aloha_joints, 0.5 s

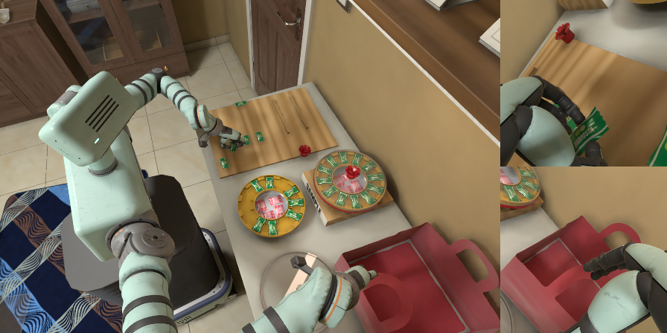R joints 57 120 -46 105 127 -61 27, 448 -483 259, 0 0 -100, 100 0 0, 81, tips 13 -10 103, 18 89 104, 3 90 105. L joints 52 60 -53 135 65 -93 91, 426 133 41, 2 -1 -100, -94 33 -2, 13, tips 14 -21 91, 14 -56 92, 5 -37 57. Torso joints 224. Base. Camera 229 -534 955, 20 51 -84, 90 -43 -5
[0.915, 1.039, -0.930, 2.353, 1.128, -1.626, 1.581, 0.16, 0.014, -0.021, 0.091, 0.014, -0.056, 0.092, 0.005, -0.037, 0.057, 0.995, 2.101, -0.795, 1.830, 2.209, -1.073, 0.468, 1.00, 0.013, -0.010, 0.103, 0.018, 0.089, 0.104, 0.003, 0.090, 0.105, 0.224, 0.000, 0.000, 0.000]

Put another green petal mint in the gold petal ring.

[1.133, 0.713, -1.036, 2.230, 1.262, -1.567, 1.248, 0.00, 0.014, -0.023, 0.089, 0.015, -0.052, 0.090, 0.005, -0.037, 0.055, 0.995, 2.102, -0.796, 1.831, 2.211, -1.071, 0.466, 1.00, 0.013, -0.010, 0.103, 0.018, 0.089, 0.104, 0.003, 0.090, 0.105, 0.224, 0.000, 0.000, 0.000]
